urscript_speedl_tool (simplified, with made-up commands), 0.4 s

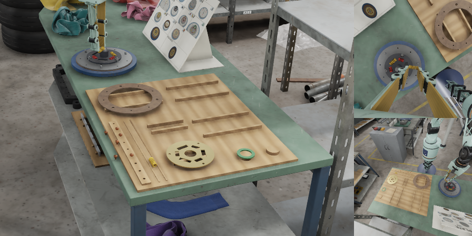R -256 804 1933, 0 100 -2, -37 -2 -93, 33. Base. Camera 919, 2 50 87, 100 -4 0

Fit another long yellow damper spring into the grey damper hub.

speedl(in_tool([-0.118, -0.138, 0.015, 0.01, -0.01, 0.32]), a=5)
rq_move(255)
set_base([0.000, 0.000, 0.000])
